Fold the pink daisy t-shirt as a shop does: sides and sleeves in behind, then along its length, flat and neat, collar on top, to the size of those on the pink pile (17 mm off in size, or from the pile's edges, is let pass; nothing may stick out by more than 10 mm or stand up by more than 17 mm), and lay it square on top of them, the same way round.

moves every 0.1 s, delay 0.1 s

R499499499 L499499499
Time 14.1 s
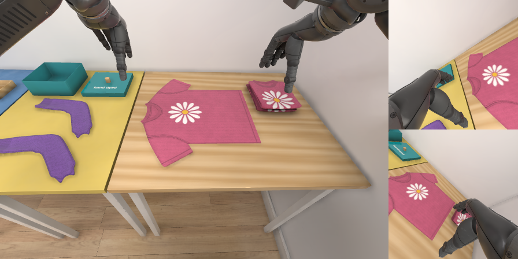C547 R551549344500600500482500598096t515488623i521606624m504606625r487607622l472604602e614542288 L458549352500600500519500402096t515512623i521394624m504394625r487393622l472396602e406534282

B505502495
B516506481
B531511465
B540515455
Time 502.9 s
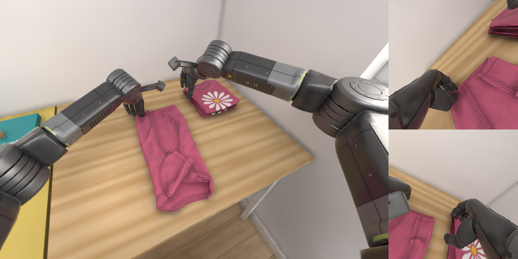C547 R495589385482598512471483594047t515516624i521577626m504578626r487578622l472580610e577548311 L450614377501600498527497404000t516456622i521441626m504443625r487447622l472445609e416572285

L500503495507501502500t502480491r500501500l500501500
L500502495509501502500
L500501496511501502500m500507497
L500500496512502502500i500518493
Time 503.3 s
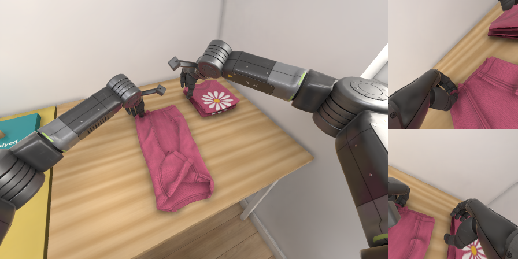C547 R495589385482598512471483594047t515516624i521577626m504578626r487578622l472580610e577548311 L450614376499600506526506404000t516456622i520441626m504443625r487448622l472446609e412574283

L500499496512502502500
L500499497511501502500
L500499498510501501500r500501500
L500499498509501501500m501508497
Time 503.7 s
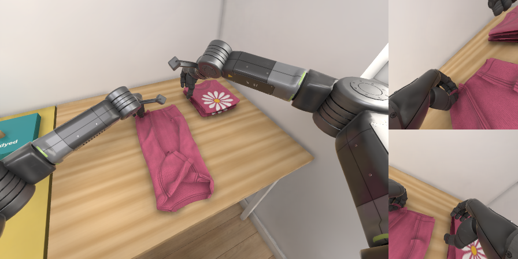C547 R495589385482598512471483594047t515516624i521577626m504578626r487578622l472580610e577548311 L450614376497598522524522405000t517456622i522441626m503443625r487448622l472446609e408578279

L500499498506501501500
Ll501501500
Lt502480490
hold
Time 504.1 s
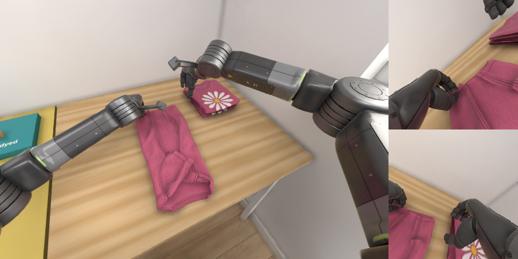C547 R495589385482598512471483594047t515516624i521577626m504578626r487578622l472580610e577548311 L450614376496595530523530407000t517456622i522441626m504444625r487449622l472446609e406580277

hold
L500499498
L502499497 B502500502
L505499494500501500500 B506499505
L508500492500502500500 B510498507
L510500491500502500500 B512497509
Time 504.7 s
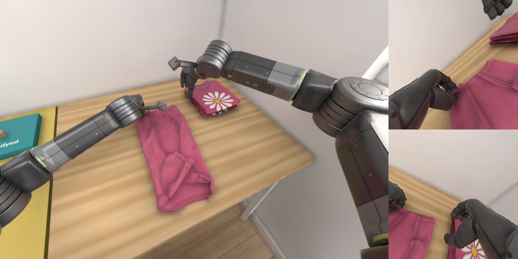C547 R495589385482598512472483594047t515516624i521577626m504578626r487578622l472580610e577548312 L451614375496595530522530407000t517456622i522441626m504444625r487449622l473447609e406580278

L512500490500502500500e499500500 B513497510
L513499488500502500500 B514497511
L512499488500502500500 B514498510
L511499489500502500500 B512498509
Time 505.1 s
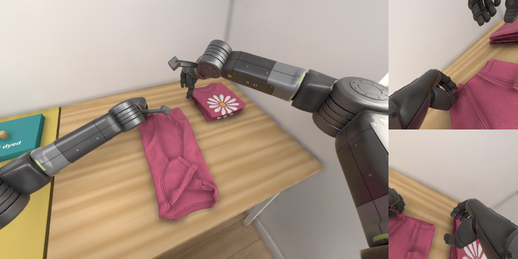C547 R495589385482598512471484594047t515516624i521577626m504578626r487578622l472580610e577548311 L455614371497595530520530407000t517456622i522441626m504444625r487449622l473447609e405581277

L510499490500502500500 B510498508
L507499492 B507498506
L504499495500501500500 B504499503
hold
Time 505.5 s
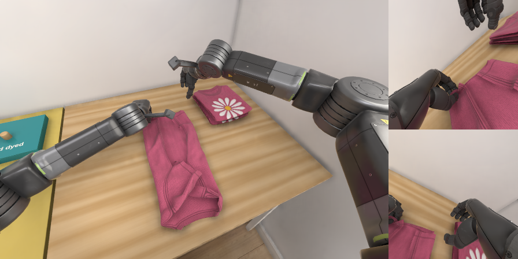C547 R495589384482598512471484594047t515516624i521577626m504578626r487578622l472580610e577548311 L459614367497595530518530406000t517456622i522441626m504444625r487449622l473447609e405581276

hold
hold
hold
hold
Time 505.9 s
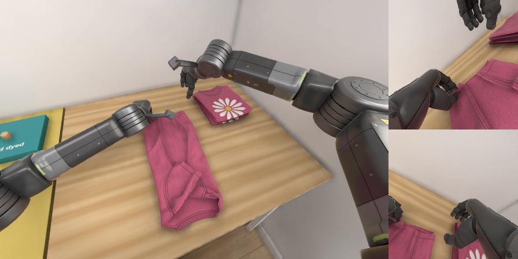C547 R495589385482598512472483594047t515516624i521577626m504578626r487578622l472580610e577548311 L459614367497595530517530406000t517456622i522441626m504444625r487449622l473447609e405582276

R499501498t500501500i500499500m500498500r500498500l500498500
R498503497499499499500t500503500i500497500m500496500r500497500l500499500
R497506496498499498500t500505499i500496499m500498499r500497500l500497500
R496507496497499498500t501512498i500493499m500498499r500496500l500495500
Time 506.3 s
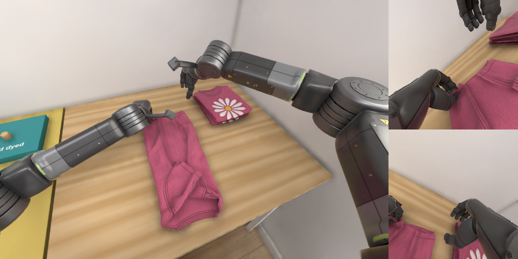C547 R495590384482598511471484594044t515517624i521576626m504576626r487577622l472579610e577548311 L459614367498595530517530406000t517456622i522441626m504444625r487449622l473447609e405582276

R495508495497499497500t500499500i500499500l500497500
R495509495497499497500t500505500i500496500m500497500r500496500l500496500
R495510495497499497500t500498501i500499500m500499500l500499500
R495511495497499497500l500497500
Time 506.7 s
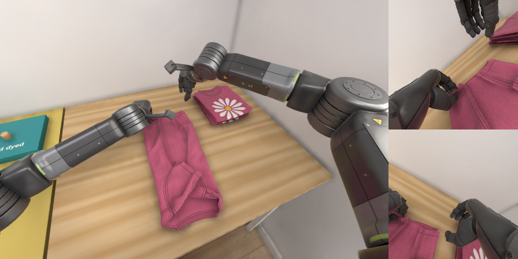C547 R493593383486599507469489594036t515522624i521572625m504574625r487573622l472575610e574549312 L459614367497595530517530406000t517456622i522441626m504444625r487449622l473447609e405582276

R495512496497499497500t500508499i500494499m500498500
R495512496497499496500t500501500i500499500m500499500l500499500
R494513496497499496500t500504499i500498500
R494512497498499496500t500496501i500503501m500498501
